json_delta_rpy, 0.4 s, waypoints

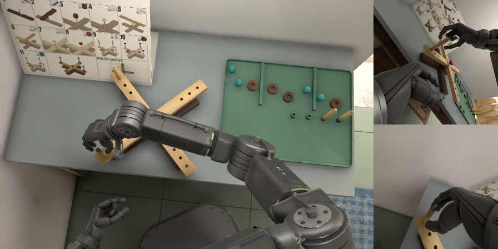R 453 109 137, -26 20 -95, 65 76 -2, 30, tips 13 17 104, 20 61 105, 5 60 105, -8 36 52, -19 34 47. L 287 111 107, 1 -100 1, -91 0 41, 8, tips 12 -25 105, 13 -54 106, 6 -37 62, -8 -33 55, -18 -33 50. Base. Camera 187 -37 1130, 23 -10 -97, -40 -92 0

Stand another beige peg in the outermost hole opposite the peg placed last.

{"right": {"position": {"x": -1.3, "y": -3.5, "z": 37.3}, "grip": 0.37, "thumb": {"thumb_x": 0.0, "thumb_y": 0.6, "thumb_z": 0.1}, "index": {"index_x": 0.2, "index_y": -0.2, "index_z": 0.0}, "middle": {"middle_x": -0.1, "middle_y": -0.3, "middle_z": -0.3}, "ring": {"ring_x": 0.0, "ring_y": -2.0, "ring_z": 2.6}, "little": {"little_x": 1.0, "little_y": -1.0, "little_z": 3.1}}, "left": {"position": {"x": 0.0, "y": 0.1, "z": 0.0}, "rotation": {"roll": 0.1, "pitch": 0.0, "yaw": 0.0}, "thumb": {"thumb_x": -0.1, "thumb_y": 0.0, "thumb_z": 0.0}, "index": {"index_x": -0.5, "index_y": -0.2, "index_z": 0.0}, "middle": {"middle_x": 0.0, "middle_y": 0.0, "middle_z": -0.5}, "ring": {"ring_x": -0.1, "ring_y": 0.0, "ring_z": 0.1}, "little": {"little_x": 0.3, "little_y": 0.0, "little_z": 0.0}}}
